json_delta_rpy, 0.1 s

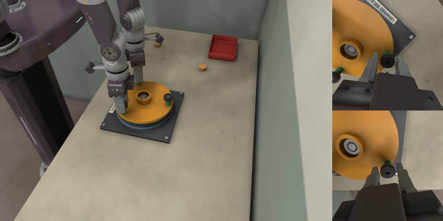R 396 -113 102, -1 0 -100, 29 -96 0, 41. L 380 41 102, 0 0 -100, -56 83 0, 41. Base. Camera 757 -650 737, -25 64 -73, 93 36 0

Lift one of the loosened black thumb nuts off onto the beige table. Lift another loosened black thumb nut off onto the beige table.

{"right": {"position": {"x": -0.2, "y": -0.2, "z": 0.4}, "rotation": {"roll": 0.1, "pitch": 0.1, "yaw": -10.0}}, "left": {"position": {"x": -0.3, "y": -0.1, "z": 0.4}, "rotation": {"roll": 0.1, "pitch": 0.2, "yaw": -10.0}}}
